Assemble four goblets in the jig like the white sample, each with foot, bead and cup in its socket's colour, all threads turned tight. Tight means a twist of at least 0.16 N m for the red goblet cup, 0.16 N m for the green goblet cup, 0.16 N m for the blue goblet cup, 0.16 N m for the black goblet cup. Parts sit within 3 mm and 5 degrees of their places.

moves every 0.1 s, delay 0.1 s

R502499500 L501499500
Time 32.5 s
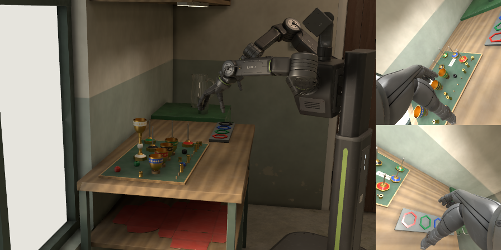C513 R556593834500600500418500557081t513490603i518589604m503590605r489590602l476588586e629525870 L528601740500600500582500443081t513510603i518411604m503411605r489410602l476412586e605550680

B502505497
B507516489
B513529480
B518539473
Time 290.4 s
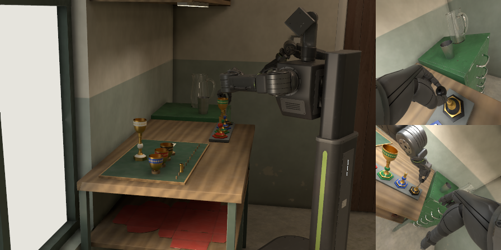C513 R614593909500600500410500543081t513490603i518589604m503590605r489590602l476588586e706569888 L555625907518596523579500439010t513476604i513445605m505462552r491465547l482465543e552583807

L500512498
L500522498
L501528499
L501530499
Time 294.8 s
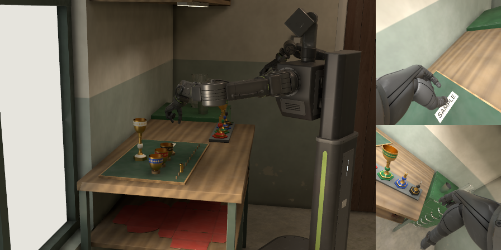C513 R614593909500600500410500543081t513490603i518589604m503590605r489590602l476588586e706570888 L488628798513597521584500445014t513479604i513443605m506463563r492466555l482467550e527579708

L492503425
L494503425499498500500
L497503425499498500500
L499503425
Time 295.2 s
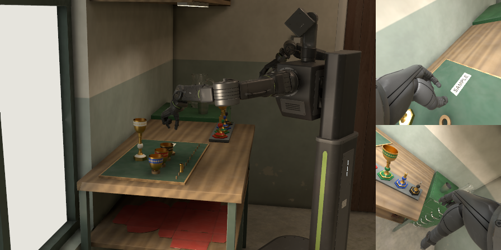C513 R614593909500600500410500543081t513490603i518589604m503590605r489590602l476588586e706569888 L486629778512597520585501447014t513479604i513443605m506463563r492466555l482467550e538576692

L502503425
L504503425499499500500
L507503426498498500500e542489473
L509503426
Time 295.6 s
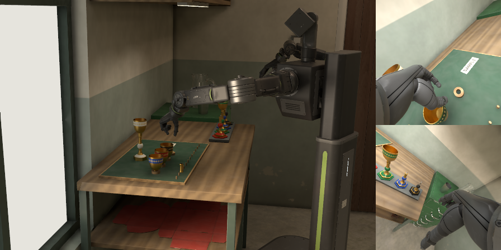C513 R614593909500600500410500543081t513490603i518589604m503590605r489590602l476588586e706569888 L486631751512597520586500448014t513479604i513443605m506463563r492466555l482467550e551571681

L511504426499498501500
L513504426
L514508428499499501500
L515516431499499500500
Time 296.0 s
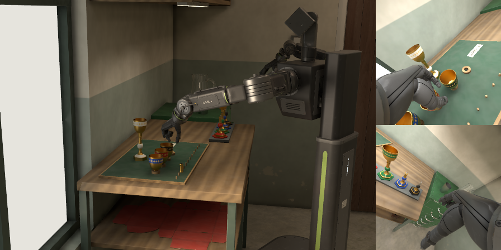C513 R614593909500600500410500543081t513490603i518589604m503590605r489590602l476588586e706569888 L489632728510598519587501450014t513479604i513443605m506463563r492466555l482467550e565569674

L515523439499499500500
L514527448e523516492
L512525458
L510521468
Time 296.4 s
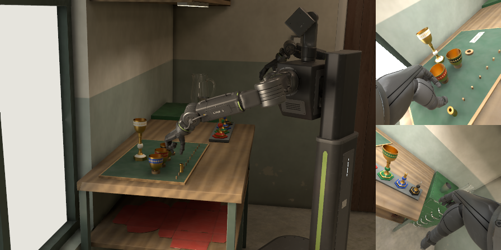C513 R614593909500600500410500543081t513490603i518589604m503590605r489590602l476588586e706569888 L493639708510598519587501451014t513479604i513443605m506463563r492466555l482467550e574571670

L507515478
hold
L502503495
hold
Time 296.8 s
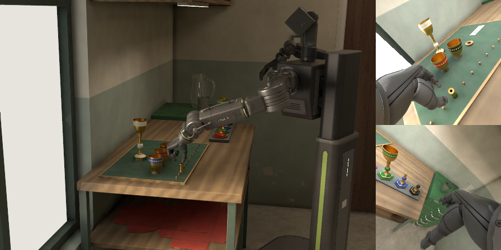C513 R614593909500600500410500543081t513490603i518589604m503590605r489590602l476588586e706569888 L495644701510598519587500451014t513479604i513443605m506463563r492466555l482467550e578575669

hold
L501500500
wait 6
L504507506
L507515511
L508521513
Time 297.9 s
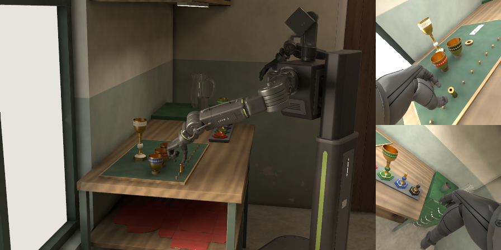C513 R614593909500600500410500543081t513490603i518589604m503590605r489590602l476588586e706569888 L495644702510598518587500451014t513479604i513443605m506463563r492466555l482467550e578575669

L507522510t500498500i500501500
L504518506t500496500i500502500m500500499
L502514503t501492499i501506499m500500498r500500498l500500498
Lt500499500i500499500m500501500r500500501l501500500
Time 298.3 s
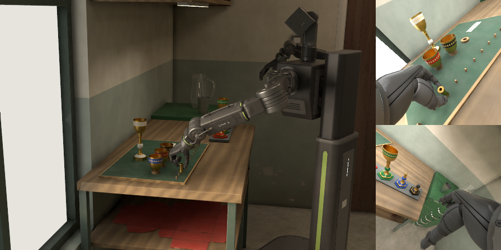C513 R614593909500600500410500543081t513490603i518589604m503590605r489590602l476588586e706569888 L497651705510598518587500451012t513477604i513443605m506463562r492466555l482467550e577576669

Lt500496499i500503499m500501500r500500499
Lt499503501i499498501m500500501r500500501l500500501
Lt499500501i499500501
Lt500497501i500502501
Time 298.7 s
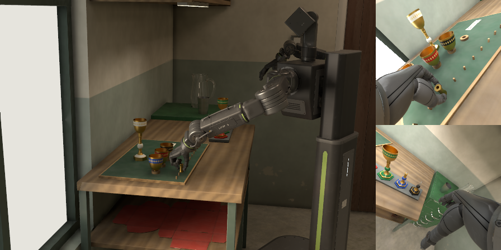C513 R614593909500600500410500543081t513490603i518589604m503590605r489590602l476588586e706569888 L497653705510598518587500451008t513475604i513445605m506464562r492466555l482467550e576577670

Lt500494500i500505500
Lt500493500i500506500
Lt500499499i501506500
Lt501495498i501504499
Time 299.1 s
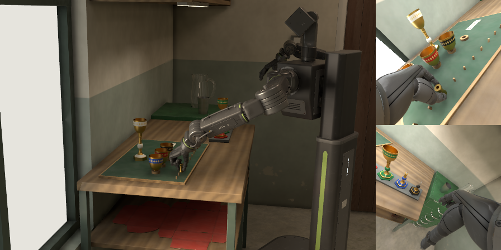C513 R614593909500600500410500543081t513490603i518589604m503590605r489590602l476588586e706569888 L497653705510598518587500451004t512472606i513448606m506463562r492466556l482467550e576577670

Lt501490497i501508497m500500498r500500498l500500499
Lt502485495i502511495m500500497l501500498
Lt501486495i502512495r500500497
Lm500500497l501499498
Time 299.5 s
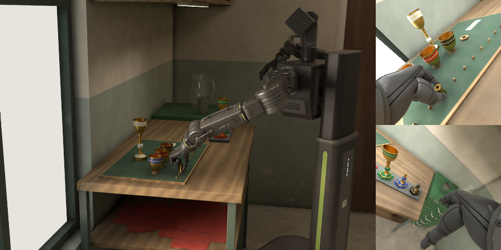C513 R614593909500600500410500543081t513490603i518589604m503590605r489590602l476588586e706569888 L497653705510598518587500451002t513471605i513449605m506463560r492466554l482467549e576577670

Lr500500498l501500498
Lt501487496m500500497r500500498l500500498
hold
Li502511496m500500497r500500498l500500498
hold
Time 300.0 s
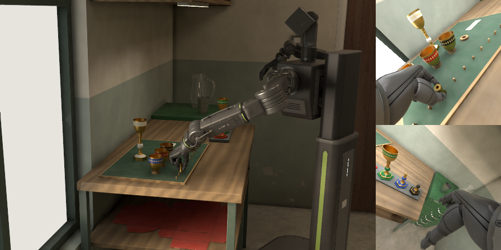C513 R614593909500600500410500543081t513490603i518589604m503590605r489590602l476588586e706569888 L497653705510598518587500451002t513471605i513449605m506463557r492466551l482467546e576577670

Lm500500498r500500498l500499498
hold
L501500501m500499498r500499498
hold
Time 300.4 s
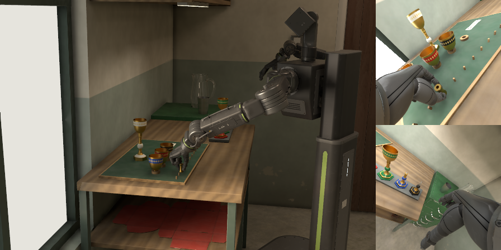C513 R614593909500600500410500543081t513490603i518589604m503590605r489590602l476588586e706569888 L497653705510598518587500451002t513471605i514449605m506463554r492466549l482466544e576577670

hold
Lt502487495r500499499l500499499
hold
hold
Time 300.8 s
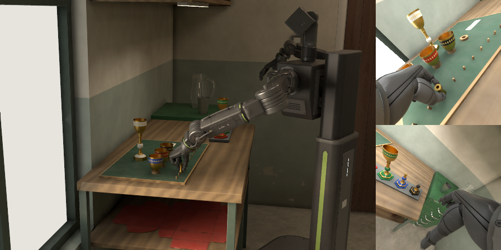C513 R614593909500600500410500543081t513490603i518589604m503590605r489590602l476588586e706569888 L497653706510598518587500451003t512471604i514449605m506462553r492465547l482465543e576577670

L500490501
L500479502
L500468508
L500461516
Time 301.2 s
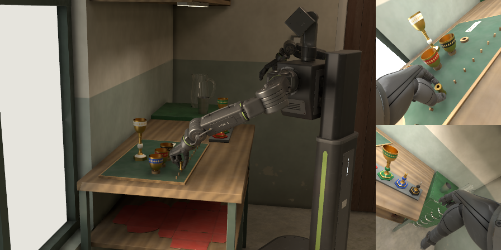C513 R614593909500600500410500543081t513490603i518589604m503590605r489590602l476588586e706569888 L497650706510598518587500451003t512471604i514449605m506462553r492465547l482465543e576576669

L500460532500501500500
L500463548500502500500t503487496r499499500
L500471561500504500500
L501477569500505500500
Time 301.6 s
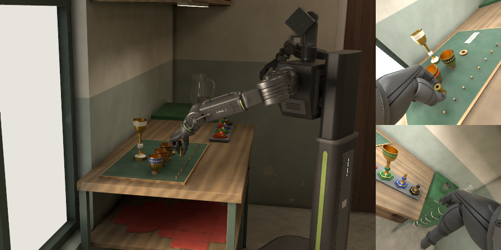C513 R614593909500600500410500543081t513490603i518589604m503590605r489590602l476588586e706569888 L497638716510598518587500450002t513470604i514449605m506462553r492464547l482465543e576570670

L502482573501506500500
L503484574501505500500e467499512
L505484574501505500500e465505514
L506484574501505500500e462510517
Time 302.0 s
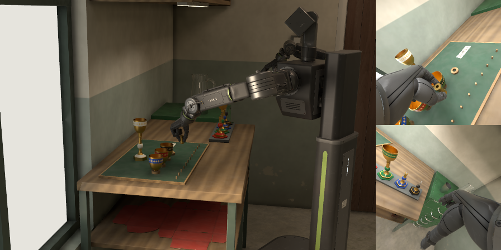C513 R614593909500600500410500543081t513490603i518589604m503590605r489590602l476588586e706569888 L497632739512598517584500445002t514470604i514449605m506462553r491464547l482465543e567565673

L507484574501506500500e460513519
L508485574501506500500
L510484573500506500500
L511484572500505501500
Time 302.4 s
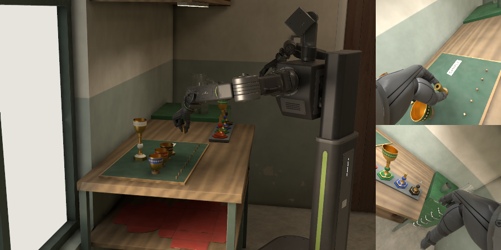C513 R614593909500600500410500543081t513490603i518589604m503590605r489590602l476588586e706569888 L499628763513598516580500440002t514470604i514449605m506462553r491464547l482465543e555569679

L513484572500505501500
L514484573501505501500
L515484573501505500500
L516484572501506500500
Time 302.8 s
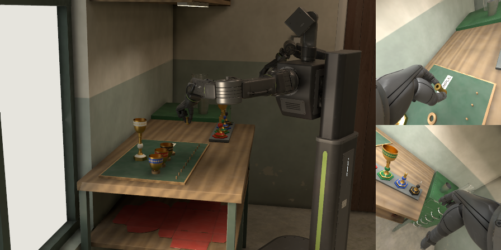C513 R614593909500600500410500543081t513490603i518589604m503590605r489590602l476588586e706569888 L503623786513598515576500435002t514470604i514449605m506462553r491464547l482465543e540574690

L517484571501506500500t500488496i501512496
L519484571501506500500
L520484571501505501500e468505566
L522484571500505501500e473504567
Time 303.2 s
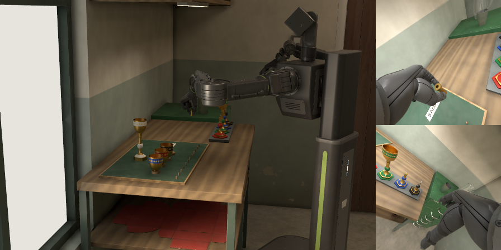C513 R614593909500600500410500543081t513490603i518589604m503590605r489590602l476588586e706569888 L508618809515598515572500431002t514470604i513449605m506462553r491464547l482465543e528579708

L523484570500505501500e478502571
L524484570500506500500e483499570
L525485569501506500500
L526484569501506500500
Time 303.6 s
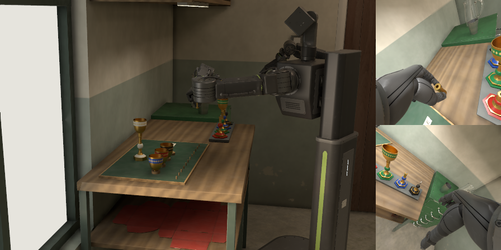C513 R614593909500600500410500543081t513490603i518589604m503590605r489590602l476588586e706569888 L515614828515598513568499427002t513470604i513449605m506462553r491464547l482465543e520579729

L527484568501505501500
L529484567501505501500
L530485567501505501500
L531487566501505500500e514491567
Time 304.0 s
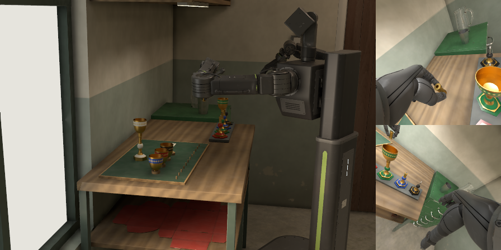C513 R614593909500600500410500543081t513490603i518589604m503590605r489590602l476588586e706569888 L524608853516598512563499423002t513470604i513449605m506462553r491464547l482465543e519578752

L532494566501506500500
L533502565501506500500
L533513563501506500500
L533520561501505500500
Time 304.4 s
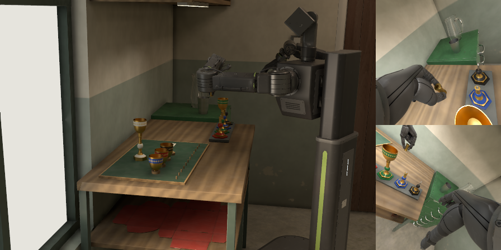C513 R614593909500600500410500543081t513490603i518589604m503590605r489590602l476588586e706569888 L534607874517598511558499419002t513470604i513449605m506462553r491464547l482465543e524576774

L533525559501505501500
L533526557501504501500
L531525552e542505548
L528522544e540497542
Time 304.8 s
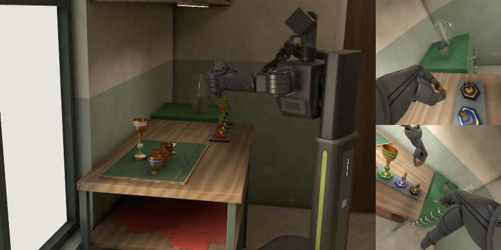C513 R614593909500600500410500543081t513490603i518589604m503590605r489590602l476588586e706569888 L545614894518598510554499416002t513470604i513449605m506462553r491464547l482465543e535579792

L522517535502501500500e535497534
L516512525
L509507514
L504504506
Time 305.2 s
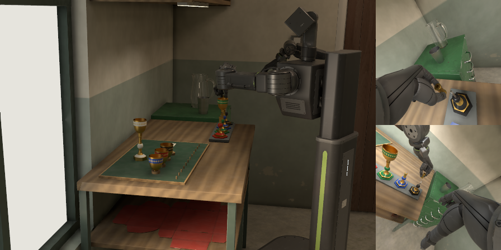C513 R614593909500600500410500543081t513490603i518589604m503590605r489590602l476588586e706569888 L553620905518598510552499415002t513470604i513449605m506462553r491464547l482465543e547578804

hold
hold
hold
hold
Lt499489497i502513496
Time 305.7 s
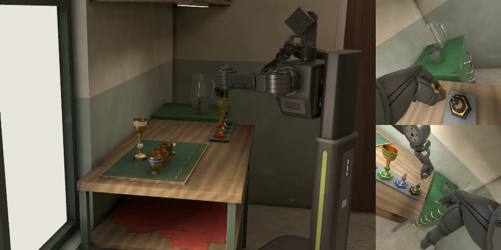C513 R614593909500600500410500543081t513490603i518589604m503590605r489590602l476588586e706569888 L553621906518598511553500415002t513470604i513449605m506462553r491464547l482465543e549579806

L499499497
hold
Lt501487496
hold
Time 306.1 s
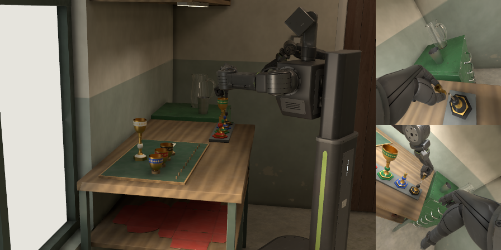C513 R614593909500600500410500543081t513490603i518589604m503590605r489590602l476588586e706569888 L553621906518598511553500415003t512471605i513449605m506462553r491464547l482465543e549579805

hold
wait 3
Lt503487496
hold
L502500499
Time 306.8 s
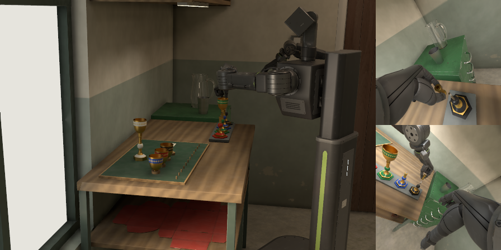C513 R614593909500600500410500543081t513490603i518589604m503590605r489590602l476588586e706569888 L553621906518598511553500415003t512471605i513449605m506462553r491464547l482465543e549579805

L506502501
L508504502
L507504502
L505504501
